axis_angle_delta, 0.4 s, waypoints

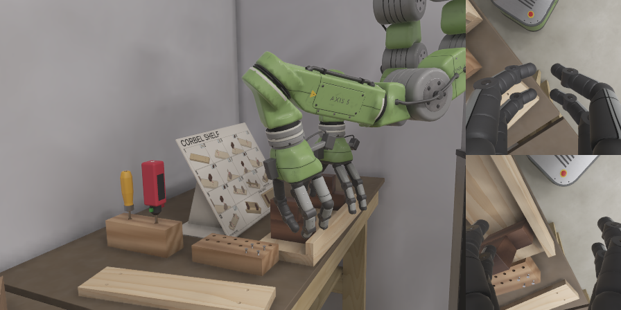R 302 94 131, 0 -1 -100, -68 73 -1, 126, tips 19 -74 146, 18 74 147, -18 74 147, -18 -74 147. L 375 368 168, -23 -13 -97, -50 87 0, 17, tips 19 16 147, 18 -17 147, -18 -16 146, -18 17 146. Base. Camera 429 1097 420, 10 -98 -17, -100 -9 -4

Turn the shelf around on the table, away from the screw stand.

right position: 0.0 0.1 0.0; rotation: 0.26 0.20 0.94 0.4; thumb: 0.0 0.1 0.0; index: 0.0 0.1 0.0; middle: 0.0 0.0 0.0; ring: 0.0 0.4 0.1
left position: 0.0 0.1 0.0; gripper: 1.6; thumb: 0.0 -0.1 -0.1; index: 0.0 0.0 0.0; middle: 0.0 0.0 0.0; ring: 0.0 0.0 0.0
base: -0.1 1.6 -1.9
